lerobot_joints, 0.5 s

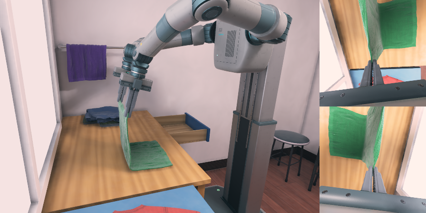R joints 77 32 -89 101 64 -81 -19, 662 -138 1044, 26 0 -97, 97 -1 26, 4. L joints 101 23 -124 100 78 -56 -9, 665 117 1045, 26 0 -97, -97 1 -26, 3. Torso joints 895. Base. Camera 811 975 1335, -31 -91 -28, -95 31 3
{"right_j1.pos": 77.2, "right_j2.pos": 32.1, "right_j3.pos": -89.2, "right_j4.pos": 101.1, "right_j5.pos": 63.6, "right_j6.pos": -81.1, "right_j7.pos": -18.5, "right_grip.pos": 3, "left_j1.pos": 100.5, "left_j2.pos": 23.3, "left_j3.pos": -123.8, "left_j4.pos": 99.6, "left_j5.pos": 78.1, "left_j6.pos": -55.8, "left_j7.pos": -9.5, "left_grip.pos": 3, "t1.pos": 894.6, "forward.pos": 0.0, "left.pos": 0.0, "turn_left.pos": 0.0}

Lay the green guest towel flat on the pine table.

{"right_j1.pos": 72.5, "right_j2.pos": 26.2, "right_j3.pos": -90.3, "right_j4.pos": 82.9, "right_j5.pos": 58.7, "right_j6.pos": -71.2, "right_j7.pos": -27.1, "right_grip.pos": 0, "left_j1.pos": 91.5, "left_j2.pos": 18.6, "left_j3.pos": -123.8, "left_j4.pos": 81.6, "left_j5.pos": 76.0, "left_j6.pos": -49.8, "left_j7.pos": -17.4, "left_grip.pos": 4, "t1.pos": 894.4, "forward.pos": -0.2, "left.pos": 0.1, "turn_left.pos": 0.0}
